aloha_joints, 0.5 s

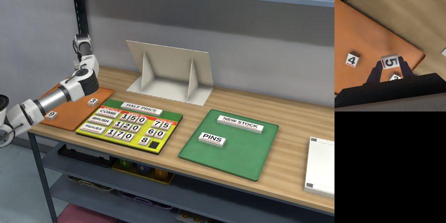R joints 6 101 -89 76 -79 93 -3, 750 328 949, 1 1 -100, 96 -29 0, 45. Torso joints 592. Base. Camera 103 -1171 1801, 51 67 -55, 79 -61 -1
[0.101, 1.768, -1.556, 1.320, -1.384, 1.620, -0.051, 0.41, 0.592, 0.000, 0.000, 0.000]

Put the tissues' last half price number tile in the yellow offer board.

[0.414, 1.762, -1.493, 1.573, -1.382, 1.640, -0.280, 0.32, 0.592, 0.000, 0.000, 0.000]
